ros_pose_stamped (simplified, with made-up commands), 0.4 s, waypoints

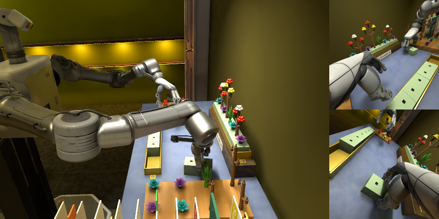R 743 -209 34, 1 0 -100, 20 98 0, 57, tips 13 14 134, 25 87 135, 7 87 136, -11 43 71. L 630 141 112, -9 -41 -91, -92 39 -9, 62, tips 12 -12 134, 25 -89 136, 7 -90 135, -11 -44 71. Base. Camera 640 -918 586, -2 91 -42, 100 0 -5
right_pose: {position: {x: 0.7427, y: -0.2086, z: 0.0344}, orientation: {x: 0.099, y: 0.995, z: -0.001, w: 0.003}}
right_gripper: {position: 0.0568}
right_thumb: {thumb_x: 0.0125, thumb_y: 0.0138, thumb_z: 0.1341}
right_index: {index_x: 0.0254, index_y: 0.0867, index_z: 0.1354}
right_middle: {middle_x: 0.0070, middle_y: 0.0870, middle_z: 0.1355}
right_ring: {ring_x: -0.0108, ring_y: 0.0434, ring_z: 0.0711}
left_pose: {position: {x: 0.6302, y: 0.1406, z: 0.1116}, orientation: {x: 0.530, y: -0.820, z: 0.152, w: 0.153}}
left_gripper: {position: 0.0618}
left_thumb: {thumb_x: 0.0122, thumb_y: -0.0118, thumb_z: 0.1339}
left_index: {index_x: 0.0252, index_y: -0.0895, index_z: 0.1357}
left_middle: {middle_x: 0.0073, middle_y: -0.0901, middle_z: 0.1350}
left_ring: {ring_x: -0.0111, ring_y: -0.0439, ring_z: 0.0711}
base: {forward: 0.0000, left: 0.0000, turn_left: 0.000}

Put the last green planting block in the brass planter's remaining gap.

right_pose: {position: {x: 0.7426, y: -0.2088, z: 0.0347}, orientation: {x: 0.099, y: 0.995, z: -0.001, w: 0.003}}
right_gripper: {position: 0.0335}
right_thumb: {thumb_x: 0.0137, thumb_y: 0.0189, thumb_z: 0.1341}
right_index: {index_x: 0.0254, index_y: 0.0800, index_z: 0.1354}
right_middle: {middle_x: 0.0069, middle_y: 0.0803, middle_z: 0.1356}
right_ring: {ring_x: -0.0108, ring_y: 0.0442, ring_z: 0.0705}
left_pose: {position: {x: 0.6302, y: 0.1405, z: 0.1117}, orientation: {x: 0.530, y: -0.820, z: 0.153, w: 0.153}}
left_gripper: {position: 0.0619}
left_thumb: {thumb_x: 0.0126, thumb_y: -0.0119, thumb_z: 0.1339}
left_ring: {ring_x: -0.0112, ring_y: -0.0441, ring_z: 0.0708}
base: {forward: -0.0001, left: 0.0001, turn_left: 0.000}
